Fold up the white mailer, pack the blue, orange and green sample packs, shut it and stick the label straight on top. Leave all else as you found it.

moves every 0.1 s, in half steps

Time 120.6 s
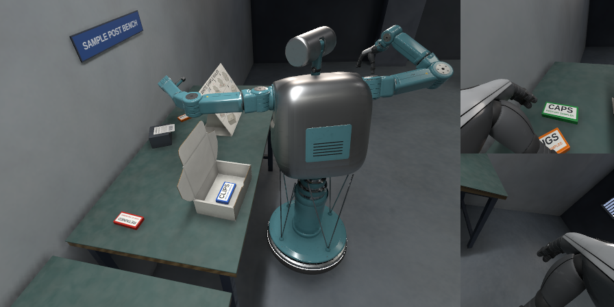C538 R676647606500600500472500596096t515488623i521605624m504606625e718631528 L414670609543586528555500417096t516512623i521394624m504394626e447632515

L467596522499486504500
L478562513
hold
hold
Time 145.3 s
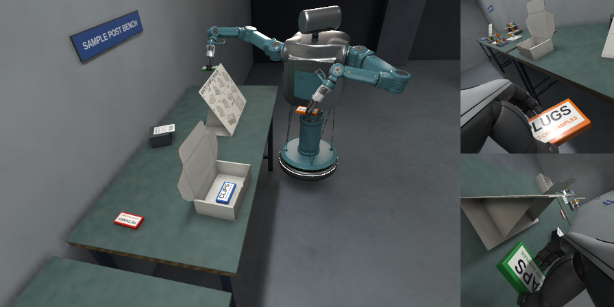C538 R452650686474597502493500400050t515516624i521580625m505580625e524618741 L589673551468593519550500586050t515490624i521425625m504425625e687642545

hold
hold
R500500500
L501498499
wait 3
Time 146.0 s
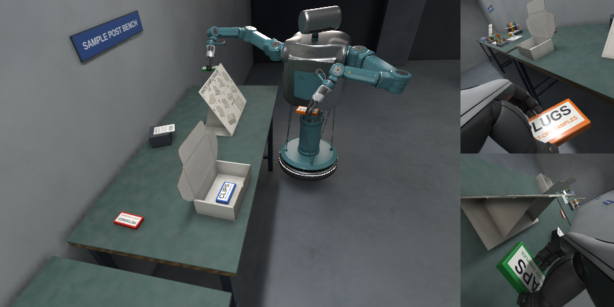C538 R452651686474597502493500400050t515516624i521580625m505580625e524618741 L589673551468593519550500586050t515490624i521425625m504425625e687642545

R500494500 L501494501e501506501
R500482503e497494503 L501480501499500501500e496514507
R502464504e495486506 L500462503e492514515
R500450503e493474507 L500450503e490504518
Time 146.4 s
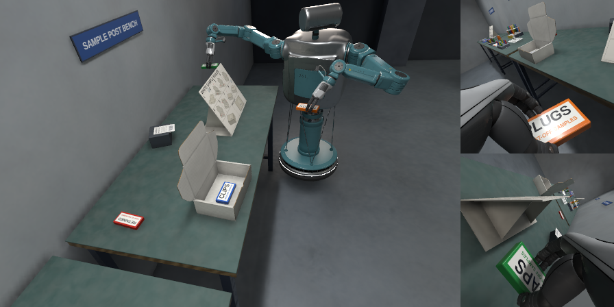C538 R452645687474597502493500400050t515516624i521580625m505580625e524617742 L589667551467593518550501586050t515490624i521425625m504425625e687644546

R501446501e493464507 L501446501e488494519
R501452499500500500500e495462506 L500452500e490490518
R499458499t502521496e496462507 L499460499e493488517
R499462499e496462504 L499464499t502482499m500505500e491490519
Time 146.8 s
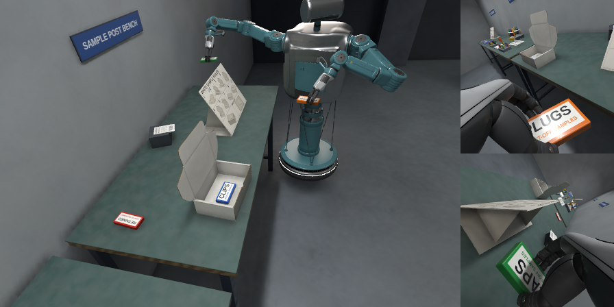C538 R452635686474597502493500400050t516516624i521580625m505580625e522609743 L589657551467593519550500586050t515490624i521425625m504425625e685641550

R499468499e496462504 L499470499e491496522
R500484497e497472503 Le491508522
hold
Lt501484499i500511498
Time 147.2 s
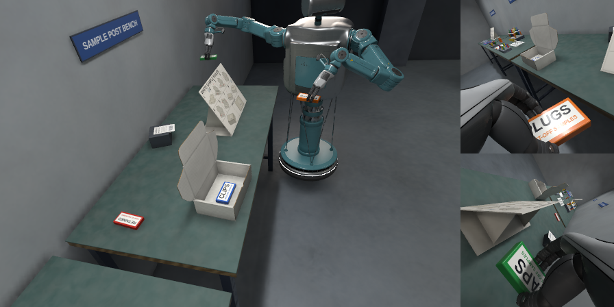C538 R452632686474597502493500400050t516516624i521580625m505580625e522603744 L589654551468593519550500586050t515490625i521425626m504425626e683642554

R499498499 L499498499500500500500m500504499
hold
Lt501483498
B501501499
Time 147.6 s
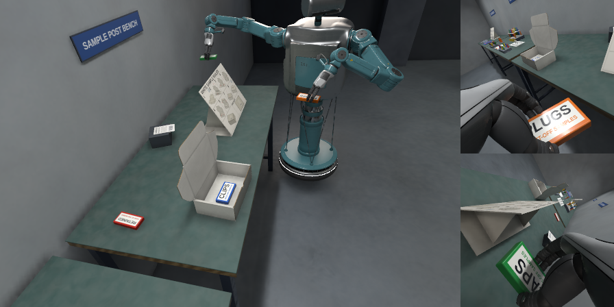C538 R452632686474597502493500400050t516516624i521580625m505580625e522603744 L589654551468593519550500586050t515490625i521425626m504424626e683642554

B502504497
L501500499 B504508494
B506512491
B508515489
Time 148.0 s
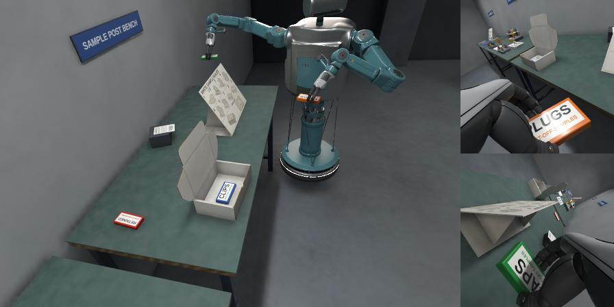C538 R455632686474597502490500400050t516516624i521580625m505580625e525603743 L589654548468593519552500585050t515490625i521425626m504424626e683642550

B510519486
R500500500 L500500500 B512522484
B514525481
Lt501485499 B516529478
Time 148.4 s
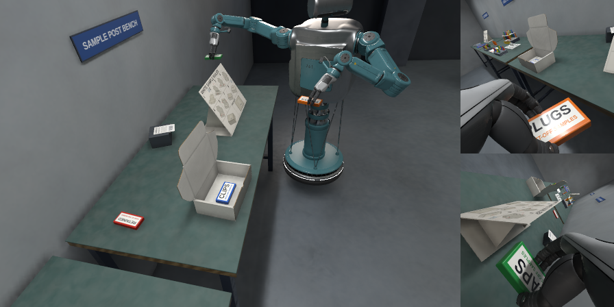C538 R461632685474597504485500401050t516516624i521580625m505580625e534603738 L588654540469593521557500582050t515490625i521425626m504424626e682642538

B517532476
B519535474
Lt501483498 B521538471
R500500500501500499500 B523541469
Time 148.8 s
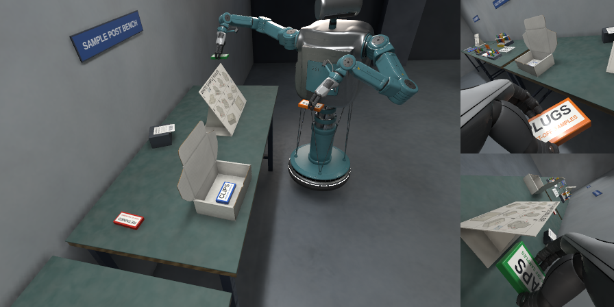C538 R472632684475597506477500403050t516516624i521580625m505580625e548603731 L586654528471593523563500577050t515490625i521425626m504424626e680642519

B524544467
B526546465
B528548463
B529551461
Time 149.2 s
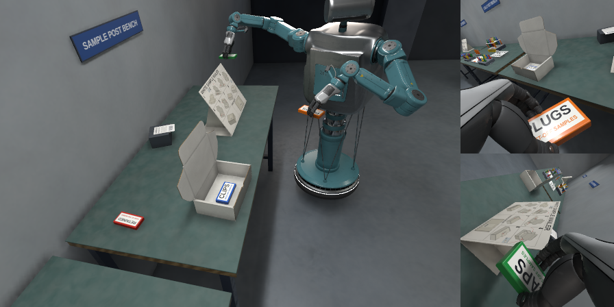C538 R486632680476597509466500406050t516516624i521580625m505580625e566603719 L582654513474593527572500570050t515490625i521425626m504424626e675642494

R500500497 Lt501484499 B530553460
Rt500521496 B531555458
B532557457
B533558455
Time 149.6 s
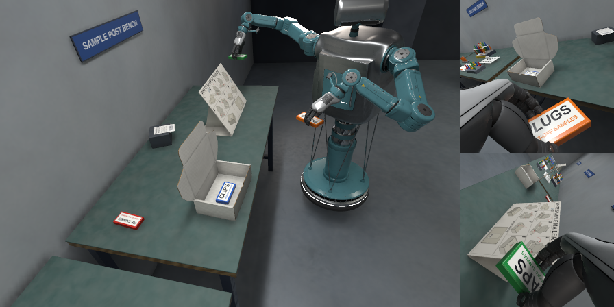C538 R500632674477597511456500410050t516516624i521580625m505580625e586603702 L577654498477593529579500561050t515490625i521425626m504424626e665642465

B534560454
Lt501483498m501505498 B535561453
B536562453
B536563452
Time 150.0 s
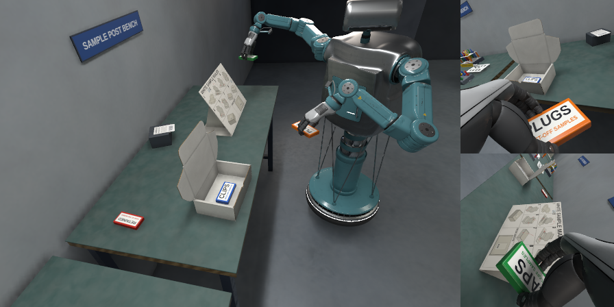C538 R519632664479597515442500419050t516516624i521580625m505580625e606603680 L566654477482593533588500548050t515490625i521425626m505425625e649642435

Lt501482498i499512498 B537564452
Lt501481498 B537564451
B537564451
B537564451
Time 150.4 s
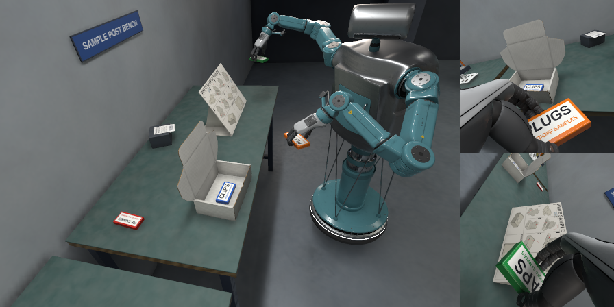C538 R534632652482597518430500428050t516516624i521580625m505580625e623603654 L552654460487593535594500534050t515490625i521425626m505424625e629642405

B537564451
B537564451
B537564451
B536563452
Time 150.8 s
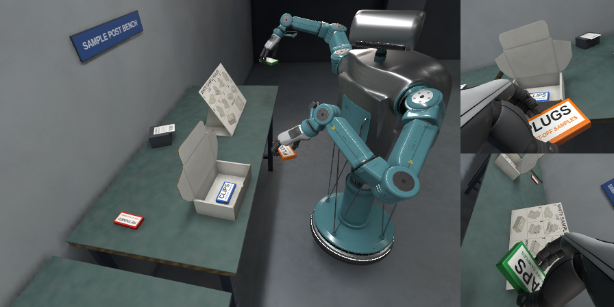C538 R546632639484597520421500438050t516516624i521580625m505580625e636603626 L538654447492593536598500521050t515490625i521425626m505424625e604642379

B535561453
B535560454
B534559455
B533558456
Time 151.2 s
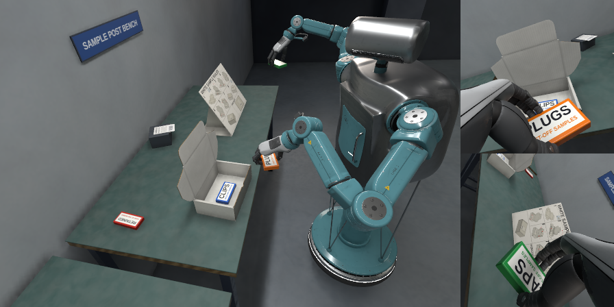C538 R557632624487597522413500450050t516516624i521580625m505580625e644603599 L522654435497593537600500507050t515490625i521425626m505424625e577642359

B532557457
B531555458
B530552460
B529550462
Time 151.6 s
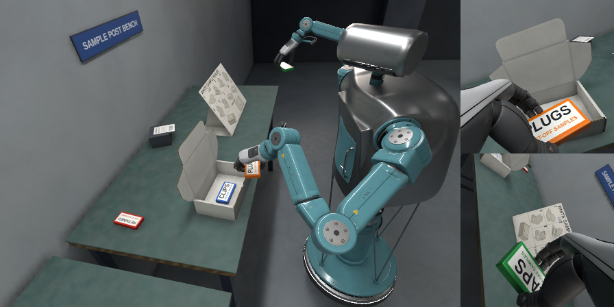C538 R565632607491597524407500463050t516516624i521580625m505580625e647603573 L503654425503593537600500492050t515490625i521425626m505424625e550642343

B527548463
B525546465
B524543468
B522540470
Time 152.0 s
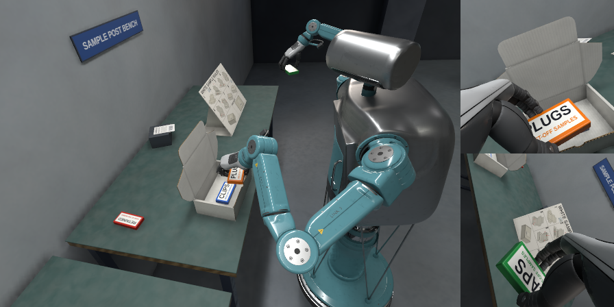C538 R570632594493597525404500473050t516516624i521580625m505580625e648603551 L489654419507593537598500482050t515490625i521425626m505424625e526642333

B521537472
B519534474
B517531476
B515528479
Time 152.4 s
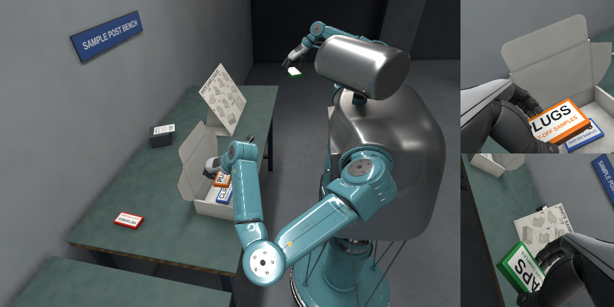C538 R572632585495597525402500481050t516516624i521580625m505580625e647603534 L478654417509593536597500474050t515490625i521425626m505424625e508642327

B513525481
B511521484
B509518487
B508514490
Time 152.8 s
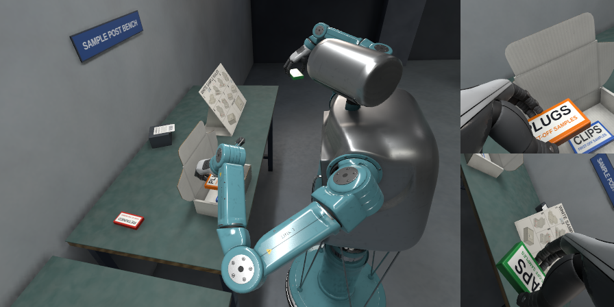C538 R574632579496597525401500485050t516516624i521580625m505580625e646603524 L472654415511593536595500470050t515490625i521425626m505424625e496642324

B506511492
B504507494
hold
R501500501
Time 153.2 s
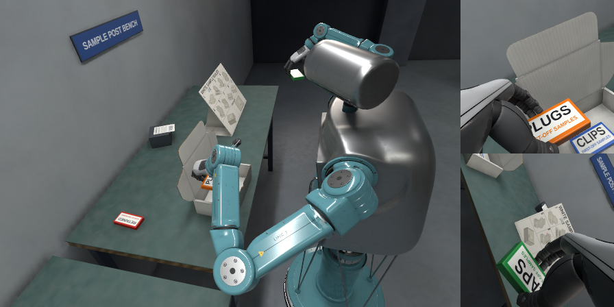C538 R574632577497597526401500487050t516516624i521580625m505580625e645603521 L470654415512593536595500468050t515490625i521425626m505424625e492642324

hold
hold
hold
R466514459 L512520532
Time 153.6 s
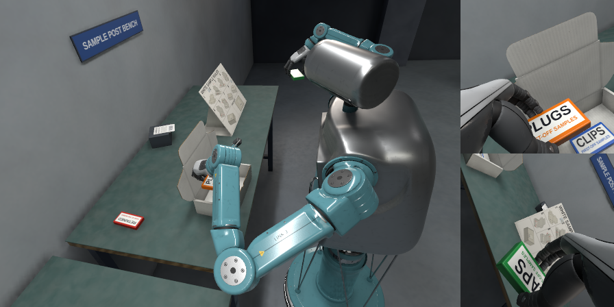C538 R573632576497597526401500487050t516516624i521580625m505580625e645603521 L470654416511593536595500469050t515490625i521425626m505424625e492642324

R433530419500498500500 L524542567
R419536401 L529552582500502500500
R419536401500498500500 L527552578
R419534398t499521496i499489499m500489497 L519558563
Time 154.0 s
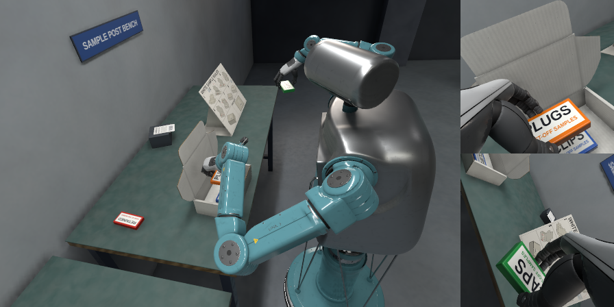C538 R557640556498597526401501486050t516516624i521580625m505580625e646601520 L476665432512593535595500467050t515490625i521425626m505424625e491649337

R419534398499496501500 L508566548
R418534400 L496576529
R418536400 L489582512e518528495
R418536400499498501500 L492580503
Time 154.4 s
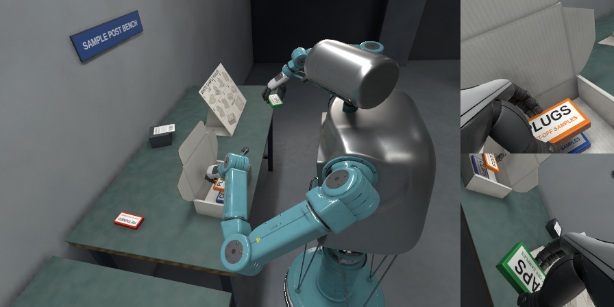C538 R539647535497597526401501484050t515516624i521580626m504580625e638601526 L475682437512593535595500468050t515490625i521425626m505424625e495656341

R418536400 L496570499
R419536401499498501500 L500554500
R419534401 L500538500
R419534401501498501500 L500520500
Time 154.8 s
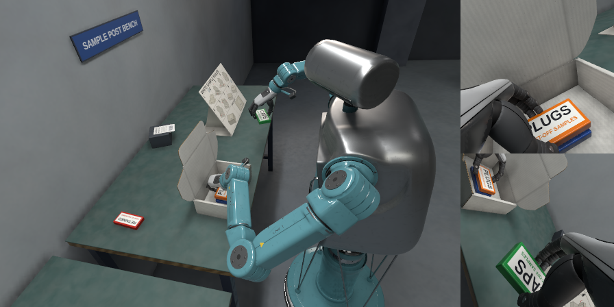C538 R522655514496597525401501483050t515516624i521580626m504580625e616612537 L475692437512593535595500467050t515490625i521425626m505424625e498660340

R419534401501496501500e357578520
R419534401
R425532407
R453522439
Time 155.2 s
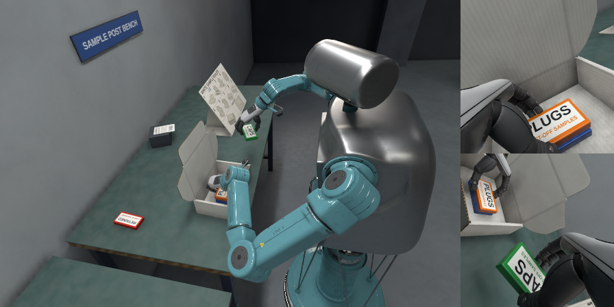C538 R506662494496597526402501481050t515516624i521580626m504580625e585628538 L475693437512593535595500468050t515490625i521425626m505424625e499661340

hold
hold
R503500500
Lt501486499i500510499m499504500
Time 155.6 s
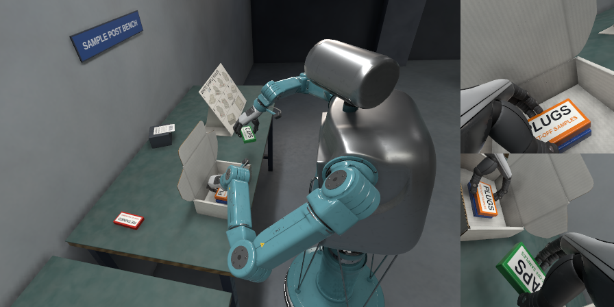C538 R505662493495596526402500481050t515516624i521580626m504580625e581629537 L475693437512593536595500468050t515490625i521425626m505424625e499661339

L500502500t500495500i500503500m500501500
L500502500t500501500i500499500m500499500
L500504500t500501500
Rt501521496 Lt500502500i500498500m500498500
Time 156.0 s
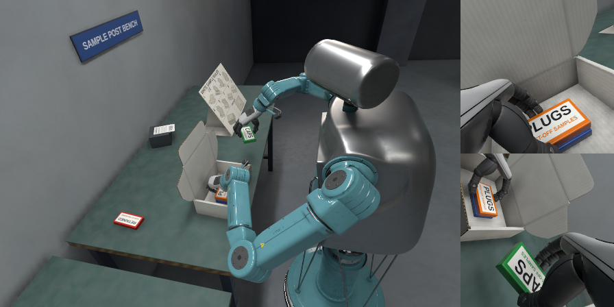C538 R505662493495597526402500481050t515516624i521580626m504580625e581629537 L475693437512593536595500468054t515492625i521423626m504423625e499661339

L500500500t500502500i500498500m500498500
L500494500t500505500i500493500m500493500
L503468500t500506500i500489500m500490500
L505440497t500503500
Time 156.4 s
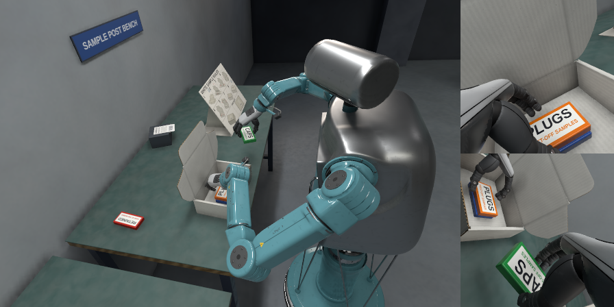C538 R505662493495597526402500481050t515516624i521580626m504580625e581630537 L475691437512593536595500468065t515496625i521416626m504416625e498660340

L512414495500502500500t500499500e473464503
L515402492499506501500
L508410485498520509500
L495428479498534514500
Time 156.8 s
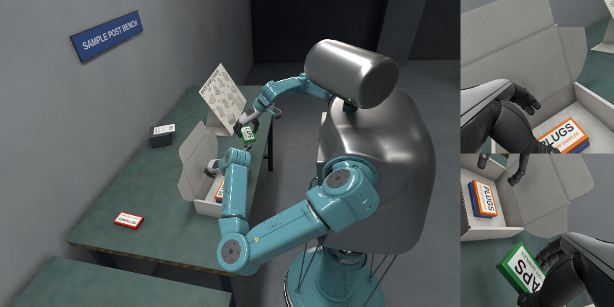C538 R505662493495597526402500481050t515516624i521580626m504580625e581630537 L477670435511593534591504458069t515495625i521411626m504412625e493652339

L483446474497544519500
L477456472497550524500
L476460470496554526500
R497500495 L476462470497556524500
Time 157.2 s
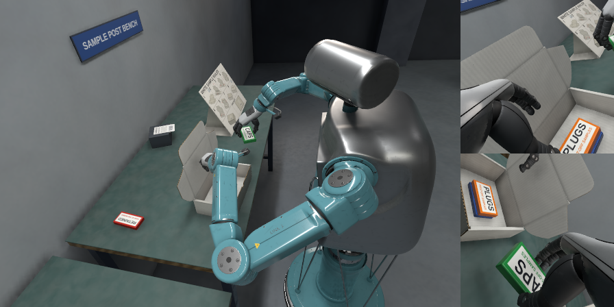C538 R505662493495597526402500481050t515516624i521580626m504580625e581630537 L472661428506596528567517428069t515495625i521411626m504412625e491643329

R482504463 L473462470497556524500
R466508430 L473462470499556526500
R457510410 L473462470497556527500
R456510408e399522448 L474462469496554526500
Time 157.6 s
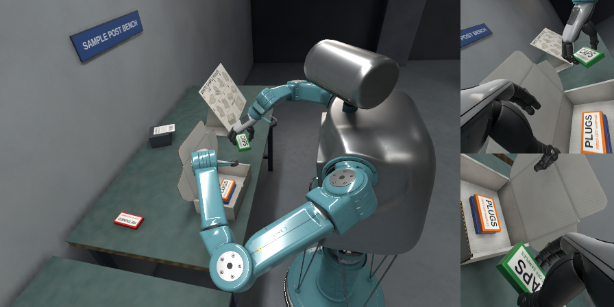C538 R499664481495597526402500481050t515516624i521580626m504580625e566635531 L467654423500597525534524409069t515495625i521411626m504412625e491636322

R458510409 L476460470496554526500
R458510409 L476462470496556526500
R458510409 L476464470496556526500
R458510409 L476462470496556526500
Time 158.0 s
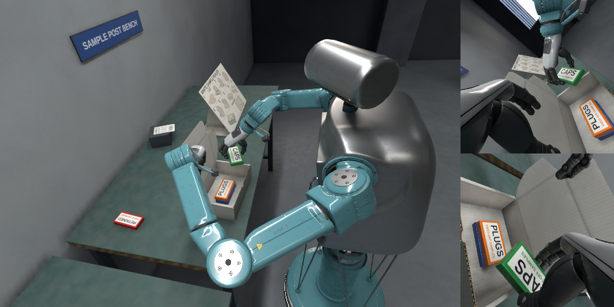C538 R489666459496597526402501481050t515516624i521580626m504580625e547638517 L461644416490596525486523404069t515495625i521411626m504412625e489631322

R459510410 L477462469496556526500
R458512412t502521496 L477464472497552524500
R460520424e457502435 L486478482499532516500
R463532443 L495492493500512506500
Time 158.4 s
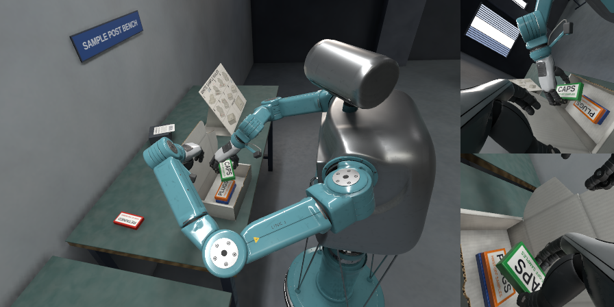C538 R481669443496596526402501481050t516516624i521580626m504580625e535640501 L457638411485595527456518412069t515495625i521411626m504412625e487628326

R470552471 L500500500499502501500
R478568494
R488572505t501522496i500488498
R496564504 L500500500
